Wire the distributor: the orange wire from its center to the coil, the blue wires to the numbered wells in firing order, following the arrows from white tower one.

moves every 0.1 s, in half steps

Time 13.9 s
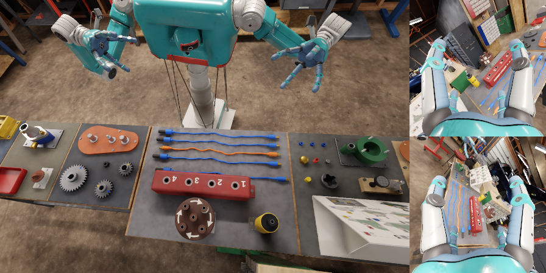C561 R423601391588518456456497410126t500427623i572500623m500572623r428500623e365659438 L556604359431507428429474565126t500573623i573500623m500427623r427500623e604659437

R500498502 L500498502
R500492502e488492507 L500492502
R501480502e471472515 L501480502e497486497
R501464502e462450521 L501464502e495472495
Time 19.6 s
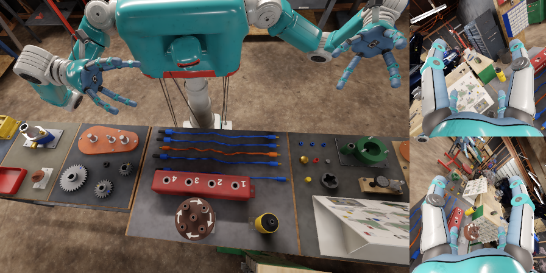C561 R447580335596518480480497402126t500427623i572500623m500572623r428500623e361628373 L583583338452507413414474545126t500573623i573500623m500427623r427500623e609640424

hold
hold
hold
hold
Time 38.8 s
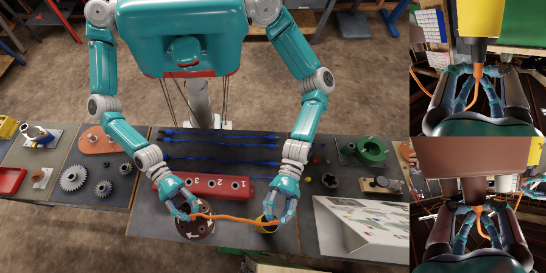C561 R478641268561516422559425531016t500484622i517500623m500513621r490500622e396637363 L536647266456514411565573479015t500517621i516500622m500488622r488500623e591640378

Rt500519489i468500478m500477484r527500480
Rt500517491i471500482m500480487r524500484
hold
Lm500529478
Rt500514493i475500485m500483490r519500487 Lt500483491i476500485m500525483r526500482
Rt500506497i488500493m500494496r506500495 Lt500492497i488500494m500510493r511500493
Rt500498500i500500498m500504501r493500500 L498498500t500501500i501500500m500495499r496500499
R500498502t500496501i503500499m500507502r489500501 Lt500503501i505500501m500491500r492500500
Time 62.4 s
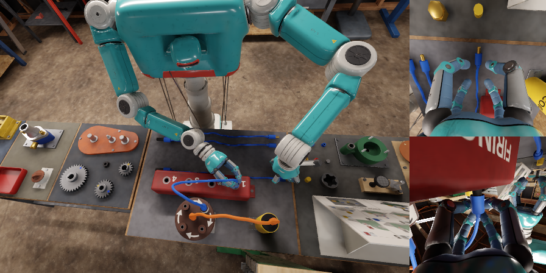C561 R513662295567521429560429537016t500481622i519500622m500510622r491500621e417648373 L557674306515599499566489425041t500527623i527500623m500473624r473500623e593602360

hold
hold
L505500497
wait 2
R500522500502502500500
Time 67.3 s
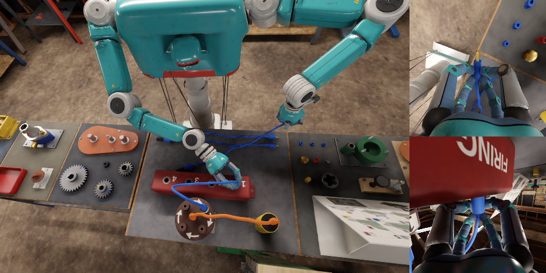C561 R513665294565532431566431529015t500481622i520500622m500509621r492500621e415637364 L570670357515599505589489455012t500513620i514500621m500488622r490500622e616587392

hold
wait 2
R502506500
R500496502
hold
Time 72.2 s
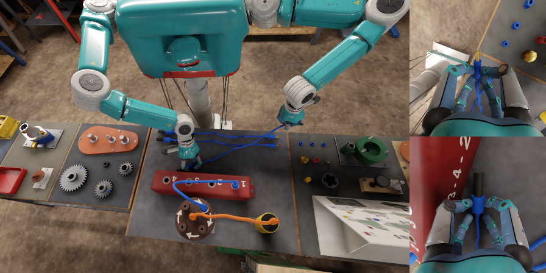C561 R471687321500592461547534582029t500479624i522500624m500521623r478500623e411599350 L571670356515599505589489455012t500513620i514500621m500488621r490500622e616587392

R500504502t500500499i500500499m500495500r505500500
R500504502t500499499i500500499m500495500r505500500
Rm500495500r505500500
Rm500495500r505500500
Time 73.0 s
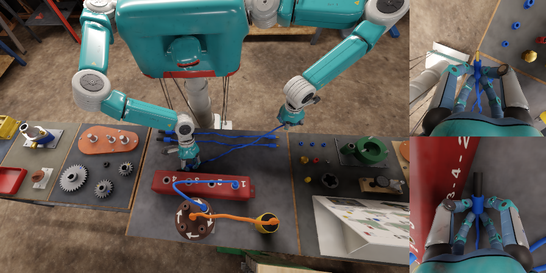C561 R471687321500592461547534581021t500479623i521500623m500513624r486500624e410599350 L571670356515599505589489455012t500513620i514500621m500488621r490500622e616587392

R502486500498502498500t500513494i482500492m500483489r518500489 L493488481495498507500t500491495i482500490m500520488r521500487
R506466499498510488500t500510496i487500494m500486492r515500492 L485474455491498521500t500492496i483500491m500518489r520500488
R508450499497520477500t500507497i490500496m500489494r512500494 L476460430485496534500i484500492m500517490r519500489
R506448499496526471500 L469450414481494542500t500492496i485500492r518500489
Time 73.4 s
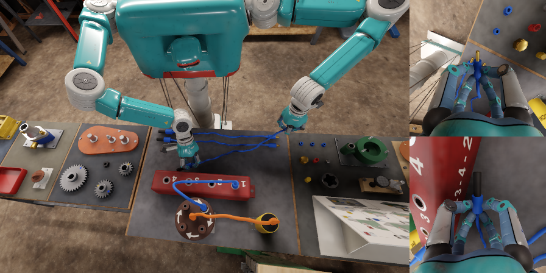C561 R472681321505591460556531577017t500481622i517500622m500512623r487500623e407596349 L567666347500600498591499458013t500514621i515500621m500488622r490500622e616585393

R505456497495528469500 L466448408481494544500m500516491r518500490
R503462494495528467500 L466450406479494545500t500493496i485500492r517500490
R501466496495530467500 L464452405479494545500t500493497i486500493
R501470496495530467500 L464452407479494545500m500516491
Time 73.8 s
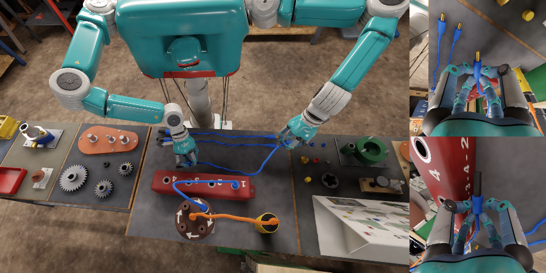C561 R472673319517587454577517562017t500481622i517500622m500512623r487500623e398596349 L559655326468593484589524461013t500514621i515500622m500488622r489500622e616585391

R501472496495530467500 L461452409479494545500r517500491e491518476
R499472496495530467500 L459454409481494546500
R499474496495528467500 L456454408481494546500
R499474494495528467500 L451458409481496544500
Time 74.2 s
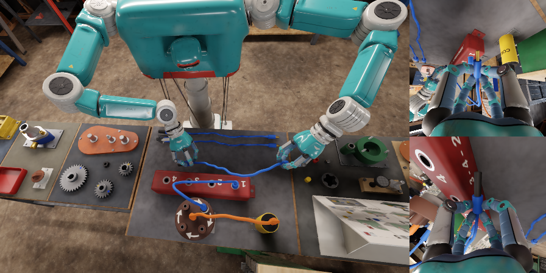C561 R472667318527580446590498543017t500482622i517500622m500512623r487500623e390601351 L549645305440574469578547459014t500514621i515500622m500487622r490500623e613592384

R499476496495530467500 L447460411481498542500
R499476496495530465500 L434466415482500538500
R499478496495530467500 L419474421485502534500e445558435
R499478494495530467500 L403482430488504522500
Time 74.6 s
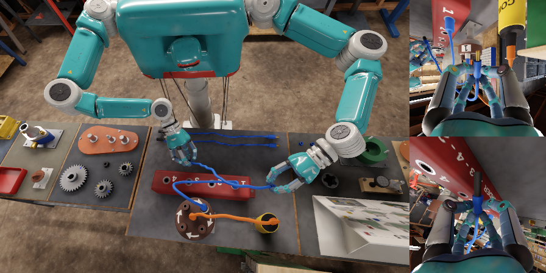C561 R472662316533570436594475522017t500482622i517500622m500511623r487500623e384609354 L534638285422549462562562452014t500514621i515500622m500487622r489500623e604605372

R501476496495530467500 L394490439494504511500
R499476496495530467500e492536513 L387496444497504504500
R501476496495528467500 L387496446501502496500
R499478494494526471500 L396498452504502490500
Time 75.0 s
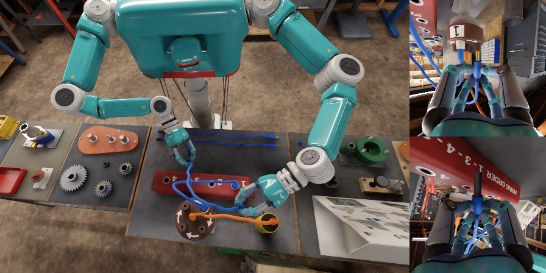C561 R472657314534559427588452503017t500482622i517500622m500511623r487500623e382617357 L510637272419545464558563449014t500514621i515500622m500487622r489500623e586609356

R499482496496524475500 L409498460504500490500e413478446
R500486498497518481500 L433500474503498492500
R502490500498510488500 L462498486501498494500
R502492502 L484498496
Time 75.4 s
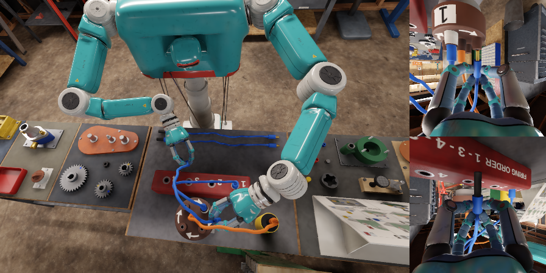C561 R472655313532552421579440493017t500482622i517500622m500511623r487500623e383623359 L495637265421551465562561450014t500515622i515500622m500487622r490500623e571606348

L496496497
R500498502498500500500
hold
L499496504
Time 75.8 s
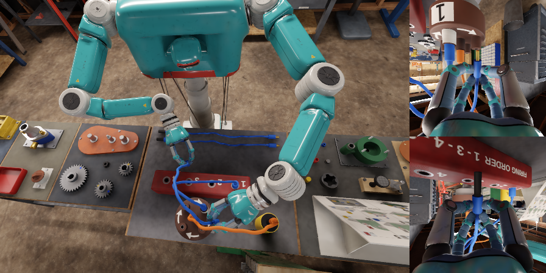C561 R472655313532551420579439493017t500482622i517500622m500512623r487500623e383624359 L495637265422551465562561450014t500515622i515500622m500488622r490500623e570606348

hold
hold
hold
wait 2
L497494506
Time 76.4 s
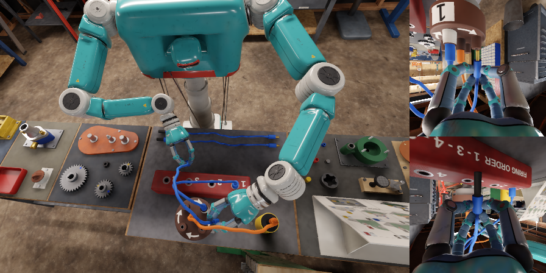C561 R472655313532551420579439493017t500482622i517500622m500512623r487500623e383624359 L495637265422551464562561450014t500514621i515500622m500487622r490500623e571606348

hold
hold
L499496504
hold
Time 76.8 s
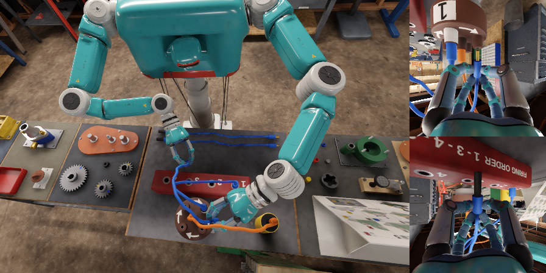C561 R472655313532551420579439493017t500482622i517500622m500512623r487500623e383624359 L494637266422551464562561450014t500514621i515500622m500487622r490500623e571605348

hold
R499496492492500497500 L494498499497500508500
R497494479483500493500 L488500496493502517500
R495494467471500489500 L479502491488502528500
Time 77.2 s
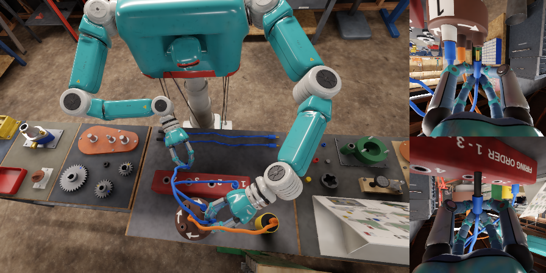C561 R472654310534543416577436498017t500482622i517500622m500512623r487500623e382625360 L492637265417543464556564447014t500514621i515500622m500487622r490500623e570609348

R495494457465500489500 L474504488484500536500
R494500461471500489500 L473508490487500532500
R495504469481498493500e499514508 L477508490490500523500t500494497i488500494m500513493r514500492
R497502483490498496500 L484506496494498513500t500496498i490500496m500511495r512500494
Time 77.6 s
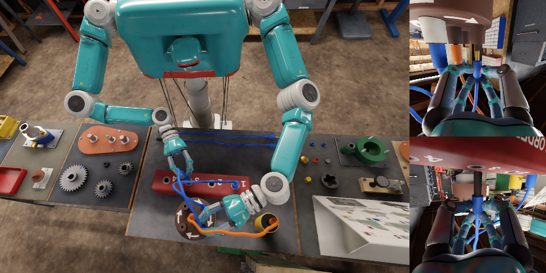C561 R470654301536525410573432511017t500481622i518500622m500512623r487500623e381630363 L487638262410521461542570441015t500515622i516500622m500487623r490500623e563622350

R499500494496500499500
L500500502
R502500502 Lm500512494
L500500502
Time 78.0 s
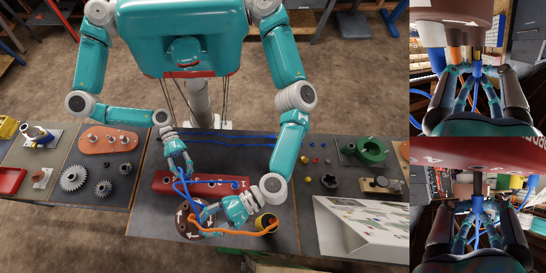C561 R470655301536524410573432511018t500481623i518500623m500512623r487500623e381630363 L487639262410520460541570441017t500516622i517500623m500486623r489500623e561623350

R500500502 L500500502
hold
hold
hold
hold
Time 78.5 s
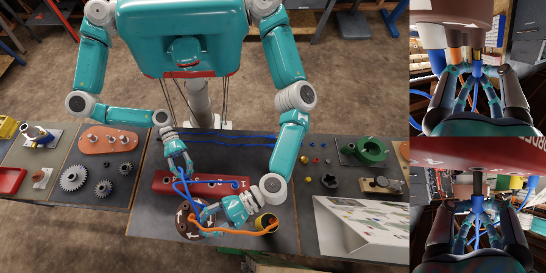C561 R470655301536524410573432511018t500480623i519500623m500512623r487500623e381631363 L487639262410520460541570441017t500517622i518500623m500486623r489500624e561623350

hold
R501500504500504498500 L500498502500504500500
R501502504498506498500 L500500502500506502500
R500508502 L498506502t500492496i487500493m500513493r515500492
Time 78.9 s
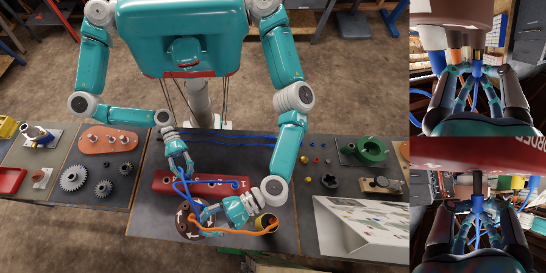C561 R470656301534523409572431510018t500480623i519500623m500512623r487500623e382632364 L487640262409519463539570440017t500517622i518500623m500486623r489500624e560623350

R500510502 L498510502i486500493m500514493
R500512502500492500500 L500510502500492498500
R498510502500484500500 L502510502500484498500t500491496i485500493m500515492r516500491
R498506502500486500500 L501508504500486500500t500490496i483500492m500517491r518500490
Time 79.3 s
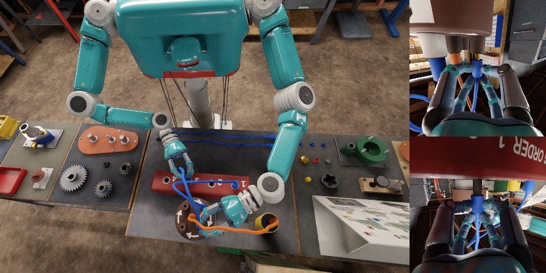C561 R470659301540523411571432515018t500480623i519500623m500512623r487500623e380633365 L486641262412519457543570443017t500516622i518500623m500486623r488500624e561625351

Lt500490495r518500489
hold
Li483500491
R500498502500502500500t500510496i487500494m500486493r515500492 L500506500502502498500t500488494i480500489m500520488r522500487
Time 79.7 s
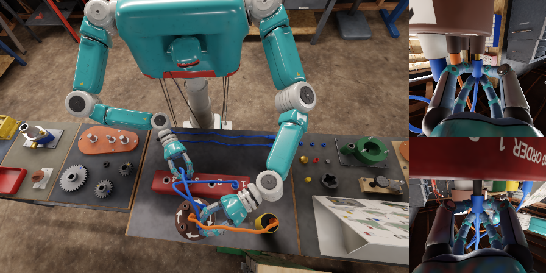C561 R470659301541523412571432515018t500480623i519500623m500512623r487500623e379632365 L486642262412518455544570443016t500516622i517500623m500486623r488500624e562626352

R502502502500512500500t500515493i480500489m500479487r521500487 L498510500503512496500t500481489i471500481m500529480r530500478
R504508503500520500500t500516492i478500488m500478486r522500486 L498516500503516494500t500480488i470500479m500530478r532500476
R502508502500516500500 L496520501503500492500i469500479
Rt500518490i475500485m500476483r525500483 L496514501503482494500m500530478e527502508
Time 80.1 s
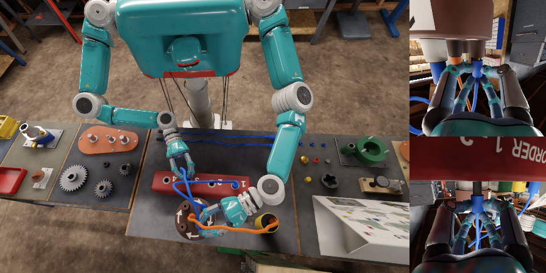C561 R470660301532522408572431508018t500480623i519500623m500511623r487500623e383636365 L486643262412522458544569443015t500515622i517500623m500487623r489500623e559624350

R500506502t500520489i473500483m500473481r528500481 L499516504500492500500
Rt500522487i470500480m500471478r530500478 L500516500497510508500
L502518500496520512500
L502518500496520512500
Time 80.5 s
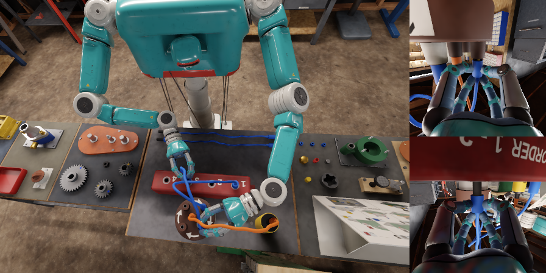C561 R470660302532522408572431508017t500481623i519500623m500511622r488500623e384636366 L487643262408514464535570438015t500515622i517500623m500487623r489500623e557625350

L498516502497502504500
L495514503503480496500
L495512503505474493500
L496512501505492495500
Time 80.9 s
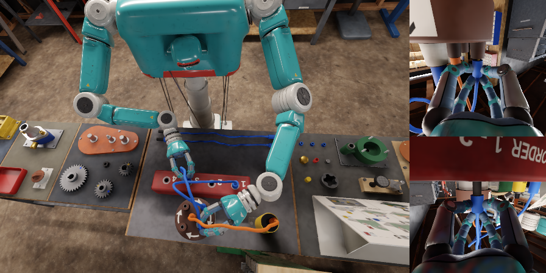C561 R470660302532522408572431508017t500480623i519500623m500511622r488500623e384636366 L486643262412516454542570443015t500515621i517500623m500487623r489500623e560628352

L496512499503510494500
L498512500503512496500
L498512502
hold
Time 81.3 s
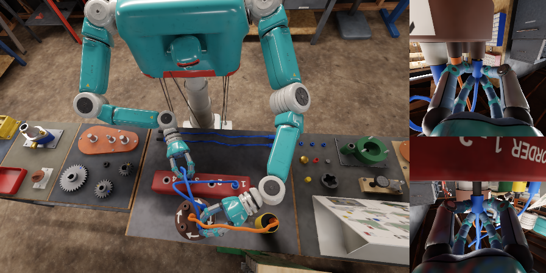C561 R470660302532522408572431508017t500480623i519500623m500511622r488500623e384636366 L486643262410517460540570441015t500515621i517500623m500487623r489500623e558626351

hold
R500508502 L498518502499494504500
R500512502500496500500 L499522504499490508500
R498518502494486497500e483502505 L499524504496488510500
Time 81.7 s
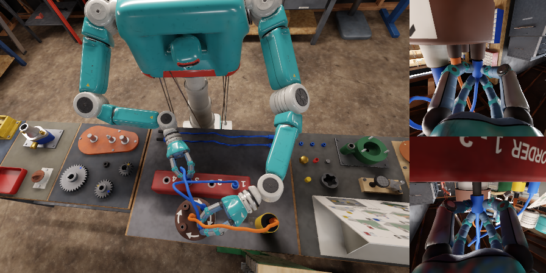C561 R470660302534520408572431511017t500480623i519500623m500511622r488500623e384636366 L487643262411512455539571441015t500515621i517500623m500487623r489500624e559629352

R496522501492482497500 L498524502496492510500
R500526502492498497500 L496522499502504498500
R504526503496516497500 L494520497508516487500
R502528500506508501500 L494518497511520481500
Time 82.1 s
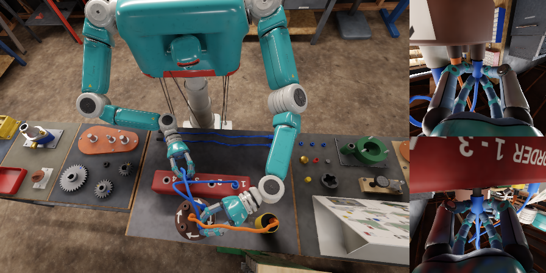C561 R470661302533513406570430515017t500481622i519500623m500511622r487500623e384639368 L487643262410514459538570440015t500515621i517500623m500487623r488500624e557629352

R501530496516492504500 L492518497512516478500
R499526494519480507500 L492518497512512478500
R499524494517480507500 L496518499509508481500
R500524498506496501500 L498520502503494496500
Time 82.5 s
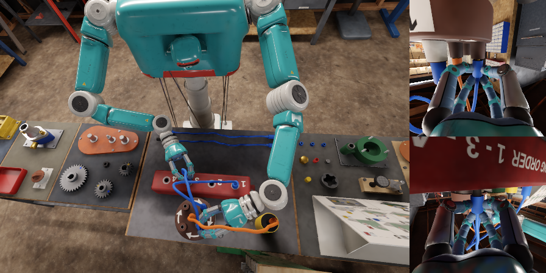C561 R470662301542522412571431517017t500481622i519500623m500511622r487500623e380634366 L486643261410527466542568441015t500515622i517500623m500487622r489500624e554621348

R501524504496510497500 L499522504498480510500
R501524504496512497500 L502522502498486512500
L500516502499500508500
R500522500504500501500 L498514500499504504500
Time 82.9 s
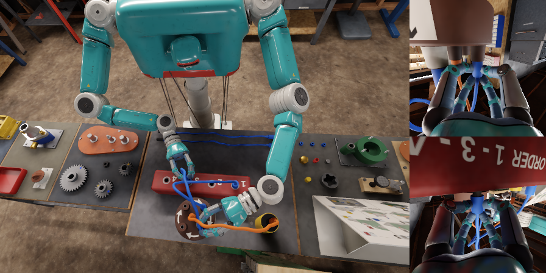C561 R470662301537517408570431516017t500481622i519500623m500511622r487500623e382638368 L486644262410518459541570441015t500515621i517500623m500487623r489500624e558627351

hold
hold
hold
R500522498510490502500 L500504502e506496499
R499524496516482502500 L500496502e509494495
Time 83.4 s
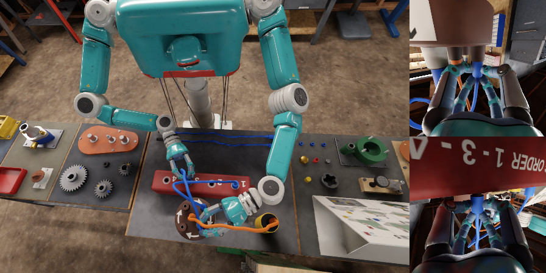C561 R470663301539519410570430516017t500481622i519500623m500511622r487500623e381637367 L486644262410518459540570441015t500515622i517500623m500487623r489500624e558627351

R500522498508494501500 L500494502e506496499
R503518505494514497500 Le502500500
R503518507489522494500 L500496502500502502500
R503514505491518495500
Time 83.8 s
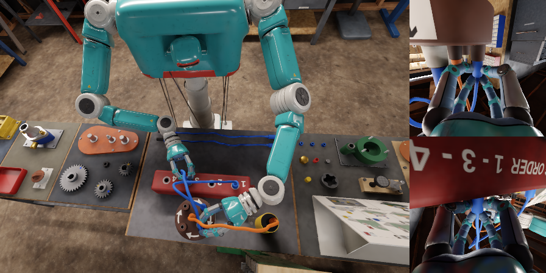C561 R470664301535516408570430514017t500481622i519500623m500511622r488500623e383640369 L486644262410518460540570441015t500515622i517500623m500487623r489500624e558626351

R502514502498494498500e497504504
R498514500504474499500e469478493
R500514500507486497500e484486496
R502514502506506499500
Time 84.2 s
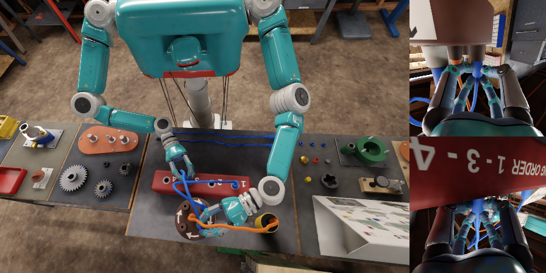C561 R470664301541517411569430519016t500481622i519500623m500511622r488500623e381637367 L486644262410518460540570441015t500515622i517500623m500487623r489500624e558626351

R504512503504510499500
hold
hold
R501516494527492508500
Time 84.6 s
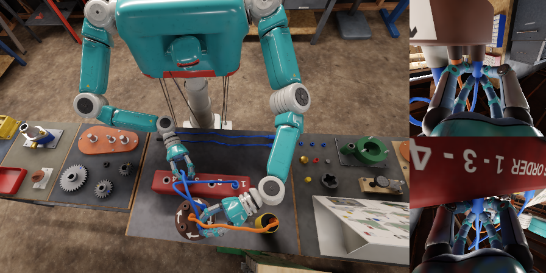C561 R470664301537518409570430515016t500481622i519500623m500511622r488500623e382638367 L486644262410518460540570441015t500515622i517500623m500487623r489500624e558626351

R502520488550484520500
R504520490536494514500 L500498500
R503524496510512504500
R502526500494520499500e531534509
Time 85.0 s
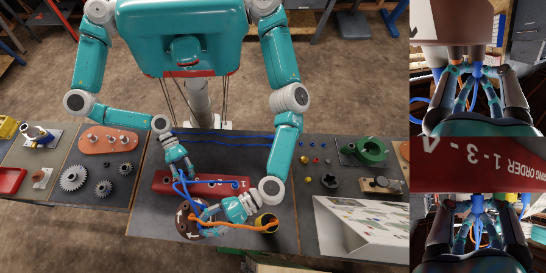C561 R471664300538537415575433504017t500480622i519500623m500510621r488500622e382629362 L486644262410518460540570441015t500515622i517500623m500487623r489500624e558626351

R504526501492522499500
R500524498500502500500
R497522493510474502500
R499522494514480502500
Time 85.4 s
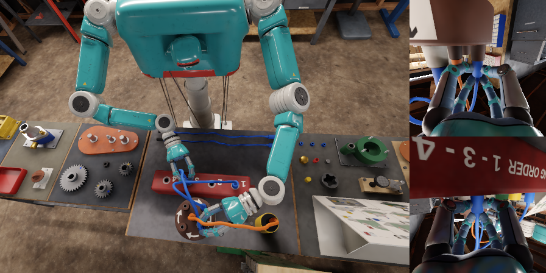C561 R470664300538533414574433507017t500480622i519500623m500511621r488500622e382631363 L486644262410518460540570441015t500515622i517500623m500487623r489500624e558626351

R501522496512504504500
R503522496507512505500
hold
hold
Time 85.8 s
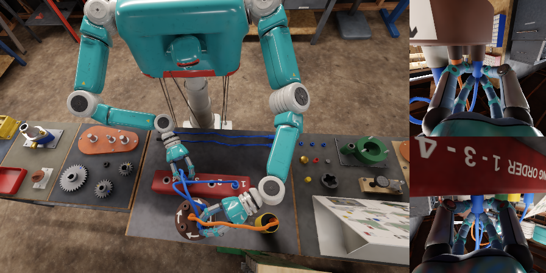C561 R471665300536535414574433503017t500480622i519500623m500510621r488500622e383631363 L486644262410518460540570441015t500515622i517500623m500487623r489500624e558626351

R501522496502494500500
R500524498496490497500
R500524498495488495500
R500524498494492497500
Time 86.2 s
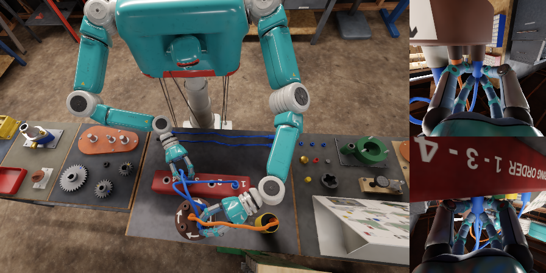C561 R470665301542530414572431511017t500480622i519500623m500511621r488500622e380632364 L486644262410518460540570441015t500515622i517500623m500487623r489500624e558626351

R503522496504504503500e512504498
R507520495515514506500
R507518493523518510500
R505518493525516510500
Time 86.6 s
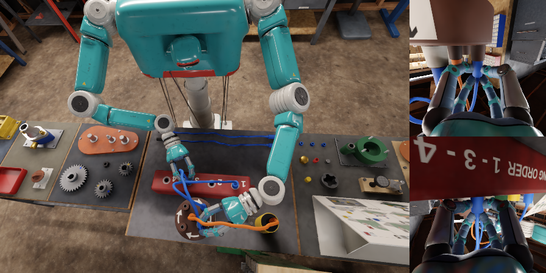C561 R471665300534535413574433502017t500480622i519500623m500511621r488500622e384631362 L486644262410518460540570441015t500515622i517500623m500487623r489500624e558626351

R505518493525512510500
R505518493521508509500
R501520494508494501500m500473481r528500480
R499522496495482493500
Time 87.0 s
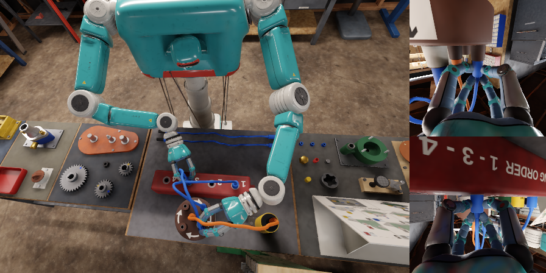C561 R471665300531544416577436495017t500480622i519500623m500510620r488500621e385628360 L486644262410518460540570441015t500515622i517500623m500487623r489500624e558626351

R500522498491488495500
R502520498494500497500
R503520496
hold
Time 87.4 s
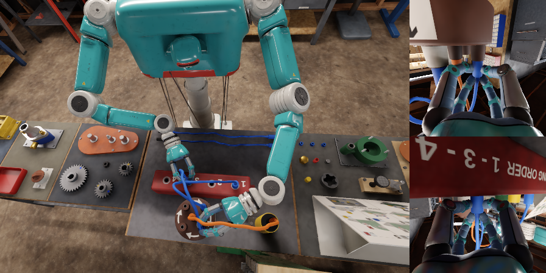C561 R471665300535537414574433502017t500480622i519500623m500510621r488500622e383631363 L486644262410518460540570441015t500515622i517500623m500487623r489500624e558626351

hold
R500508500
R500496502
R500494502502500500500
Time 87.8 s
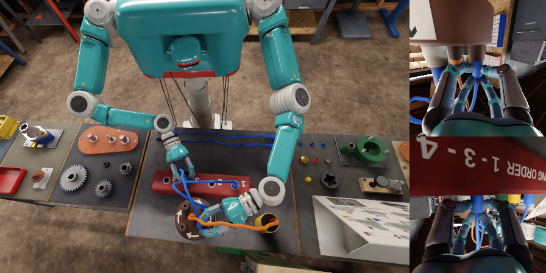C561 R471665300535538415575434501017t500480622i519500623m500510621r488500622e383630362 L486644262410518461540571441015t500515622i517500623m500487623r489500624e558626351

hold
Rt500520490i473500483m500475484r526500483
Rt500521489i471500481m500474482r528500481
Rt500522488i471500480m500473481r528500480 Lt500481489i470500480m500529479r531500476
R500496502t500517492i477500486m500481488r521500487 Lt500486493i477500486m500522486r523500484
R500498502t500506497i491500495m500498497r504500496 Lt500497498i491500495m500506495r506500494
R500496502t500498501i502500500m500511502r491500501 Lt500504501i502500500m500494500r492500499
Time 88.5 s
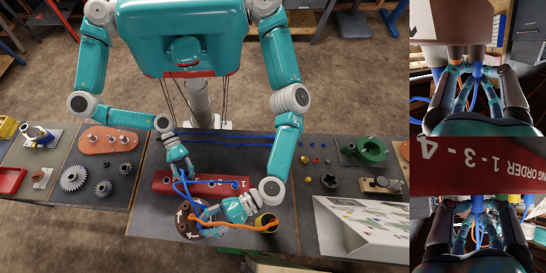C561 R471665300535538414575434501018t500480622i519500623m500511621r487500622e383631363 L486644262410518460540571441016t500516622i517500623m500487623r488500623e558626351

R499494504t500497501i504500500m500513502r489500501 L500498502t500505501i504500500m500492500r490500499
R496492514i504500500m500513503r489500502 L511496508t500505501i504500500m500492501r490500500
R489494529504500503500i503500500m500506501r494500501e486492500 L528494514501500496500t500504501i503500500r494500501
R477490557511500506500i501500500r498500500e472482500 L557484525504500488500t500502501m500498501r498500501
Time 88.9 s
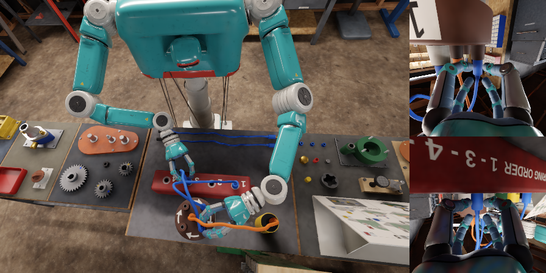C561 R469664303535539415575434500033t500477623i523500623m500523623r477500623e381630363 L489644263410519460541570442029t500521623i521500623m500479623r479500623e562627352

R467482580521496511500m500499500r501500500 L583474537507500481500t500499500i500500501r501500500
R465484584529486523500r501500500 L602468548509500479500t500499500i499500500m500501500r501500500e616450532
R466488574535476534500t500496500i504500500m500504500r496500500 L609466553509500481500t500504500i504500500m500496500r496500500
R468490562536468540500t500493500i507500500m500507500r493500500 L611468556509498483500t500506500i506500500m500494500r494500500
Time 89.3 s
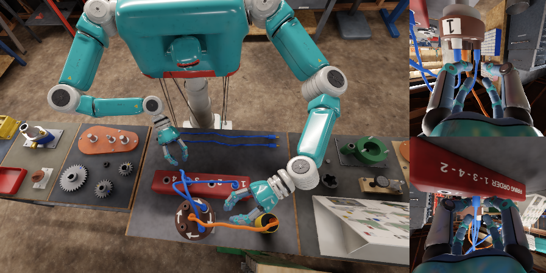C561 R462662320534560428585447496034t500476623i524500623m500523623r477500623e373619361 L510639272414534461551567446030t500522623i522500623m500478623r478500623e585617359

R471492556534464540500 L611476558506498485500
R474494553532462539500 L610486563507496483500e585452566
R476494549532460539500 L605496567510494477500e577442567
R477496547532460539500 L592508575513498470500e562436560
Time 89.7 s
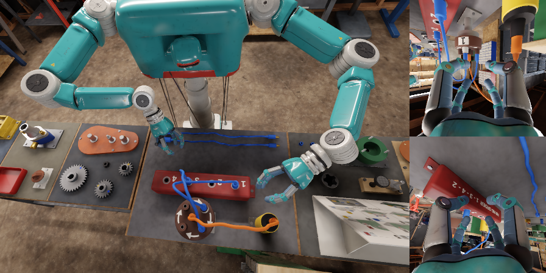C561 R457662332529585455596474512046t500470623i530500623m500530623r470500623e371600357 L534637285422548461562562453041t500527623i527500623m500473623r473500623e604606373

R477498545532462539500 L575520580512504461500
R477500545532462541500 L556524584511512453500
R479506547532460541500 L537530585512518447500
R479514547532462539500 L524532583513522445500
